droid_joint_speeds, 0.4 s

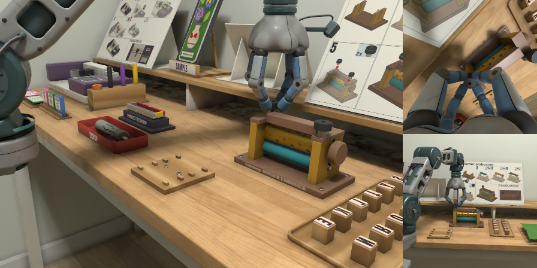R joints 19 4 37 60 0 83 157, 657 -238 119, 0 0 -100, -100 0 0, 23, tips 0 -21 157, 21 0 157, 0 20 157, -21 0 157. Torso joints 482. Base. Camera 87 -639 280, 65 69 -32, 73 -69 1

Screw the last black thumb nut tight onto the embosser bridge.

[0.21, -0.28, 0.01, -0.02, 0.01, 0.02, -1.88, 0.77, 0.000, -0.013, 0.000, 0.022, 0.000, 0.001, 0.000, 0.024, 0.001, -0.013, 0.000, 0.001, 0.000, 0.000, 0.000, 0.003]
